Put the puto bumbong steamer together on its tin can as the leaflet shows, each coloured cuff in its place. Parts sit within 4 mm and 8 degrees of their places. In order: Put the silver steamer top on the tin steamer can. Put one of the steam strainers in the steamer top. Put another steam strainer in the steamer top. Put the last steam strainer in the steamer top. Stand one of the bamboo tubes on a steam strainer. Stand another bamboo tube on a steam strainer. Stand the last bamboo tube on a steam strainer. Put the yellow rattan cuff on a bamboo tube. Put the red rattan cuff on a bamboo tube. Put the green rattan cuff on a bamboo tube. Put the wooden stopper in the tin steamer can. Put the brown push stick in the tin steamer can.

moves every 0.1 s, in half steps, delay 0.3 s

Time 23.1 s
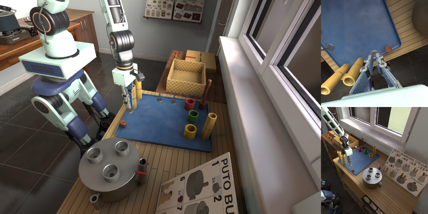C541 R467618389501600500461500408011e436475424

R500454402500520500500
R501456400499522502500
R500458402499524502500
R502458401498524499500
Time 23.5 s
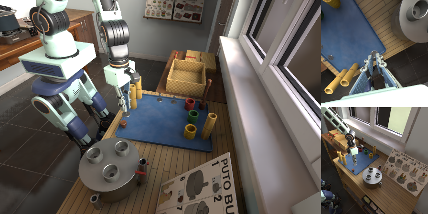C541 R467607369501600500450501413011e432473420

R502460401498524499500
R501460400500524500500
R500462397500524500500
R500466397498524499500
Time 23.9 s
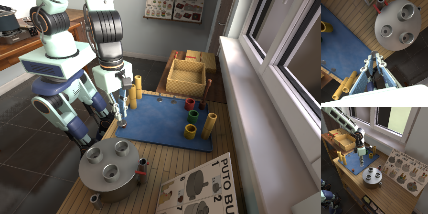C541 R468597348501600500436500423011e434477413

R502470398498522499500
R502474398498518499500
R500488404498516499500
R500504414498512499500
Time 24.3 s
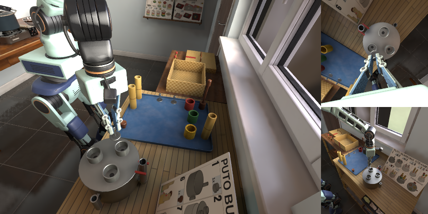C541 R468589325500600500423500436011e437484402

R501524446498508499500
R502540474
R500540493e511518496
R500532500
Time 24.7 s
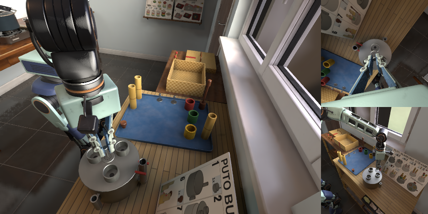C541 R467588306500600500416500445011e438495387

R502520501
R500510500
hold
hold
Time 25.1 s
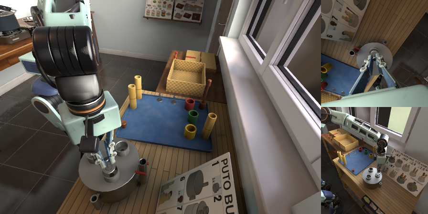C541 R468596304501600499416500446011e439501384

R500500500
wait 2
R502508501
R503518502
R503522500502500501500
R501522498
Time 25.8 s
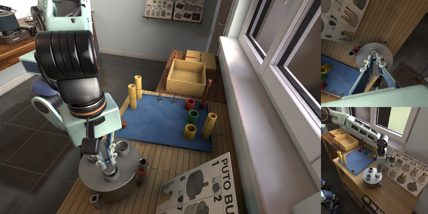C541 R468597304501600499416500446011e440501384

R500524500
R502526501
R502528501
R500526500
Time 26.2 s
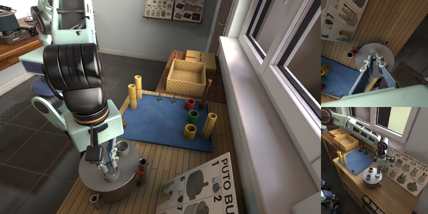C541 R468601304500600500416500446011e440503383

R498516499
hold
hold
R500506500500500500514
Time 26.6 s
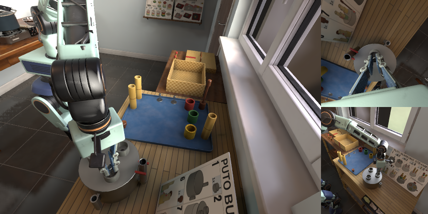C541 R468606304500600500416500446011e441506382

hold
hold
hold
hold
hold
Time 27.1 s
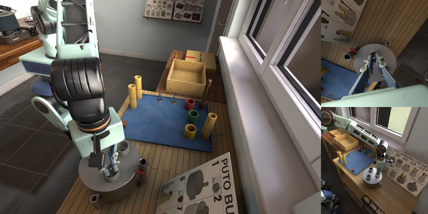C541 R468606304501600500416500446011e441505382

hold
hold
R500486503
R503460510
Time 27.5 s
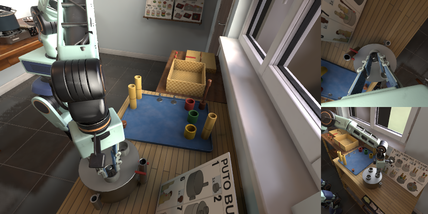C541 R468607304500600500416500446025e441506382

R509438527498496499500
R514434554498490499500
R522446580497484500500
R528464599497478500500
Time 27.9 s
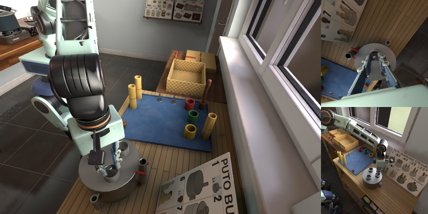C541 R468603305501600500416500446026e441503383

R530484606498474499500e498444579
R531498607498472499500
R531506607497470498507
R529512607498466496500
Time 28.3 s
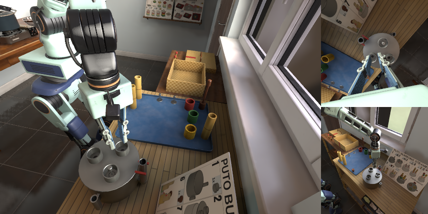C541 R473592321502600497423500436026e439489397

R529516607498464496500
R529520607498464496500
R530524609498464496500
R529526610501462496500
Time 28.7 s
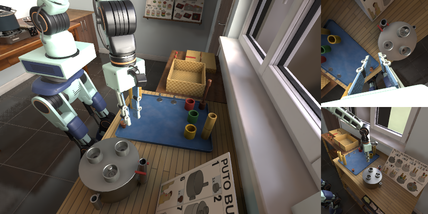C541 R480593345505600496440500420032e437479412

R529526607501462496500
R528526605499464494500
R528528605499464494500
R529528607500464493500
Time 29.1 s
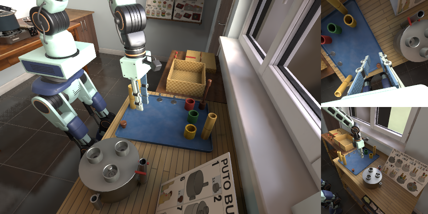C541 R486598368510599496464500407033e433474422

R529530607502466494500e507502528
R528530605501468496500e512506527
R529532607501470496500e515508524
R530532609502472494500
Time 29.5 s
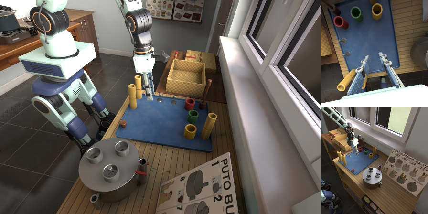C541 R493604391515599498491500400033e432472427

R528534605502476497500
R527534596502480497500
R522534577501486496500
R512536550501492498500
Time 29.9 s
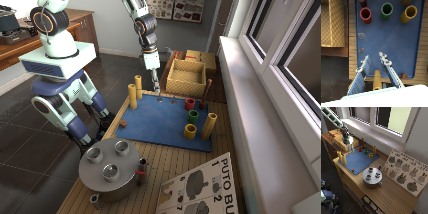C541 R499611414518598502514500401033e435474433

R506536525501496498500
R502536507
R500528500
R501514498
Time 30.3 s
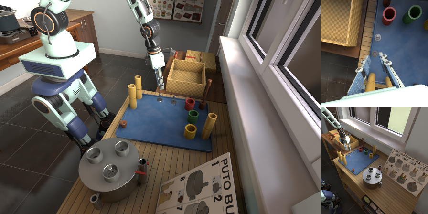C541 R504619431519598504525500403032e441478438

R500504500
hold
hold
hold
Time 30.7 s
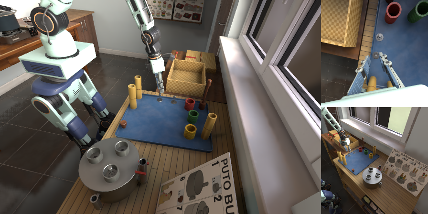C541 R504624432520598505526500403032e445481436

R500518497
R499536494
R501542496
R500536500
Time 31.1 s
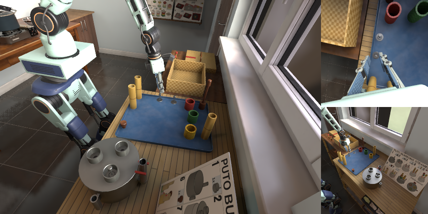C541 R504625432520598505526500403032e445481436

R499520502
hold
hold
R498500499500500500467
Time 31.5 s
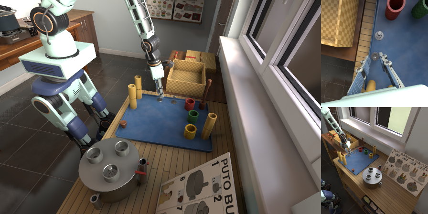C541 R504633431520598505526500403032e450486433

hold
R500500500
hold
hold
hold
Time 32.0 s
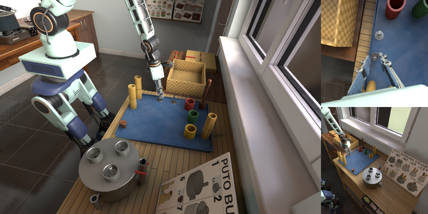C541 R504633431520598505526500403027e450487433

R500498500
R500484500
R500468500
R500458500
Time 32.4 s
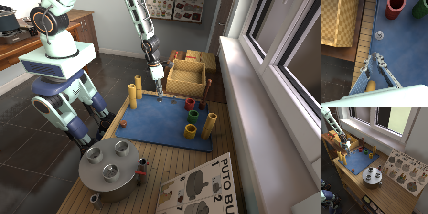C541 R504633431520598505526500403012e450487433

R500460500
R500476500
hold
hold
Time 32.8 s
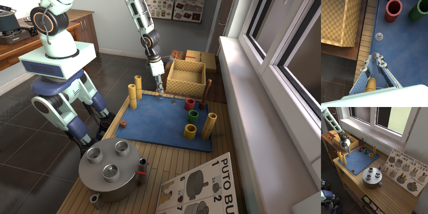C541 R504626431520598505525500403012e447483435

hold
R492490474500504500500
R486480446500510500500
R477472422502516501500
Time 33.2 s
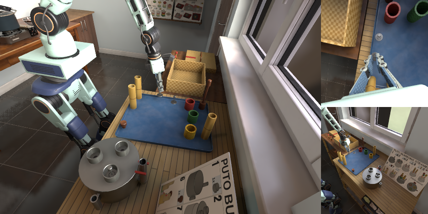C541 R504624431520598505526500403012e445481436

R473468407502522501500e470478470
R471464403500526500500
R470464401500528500500
R470466401499530502500
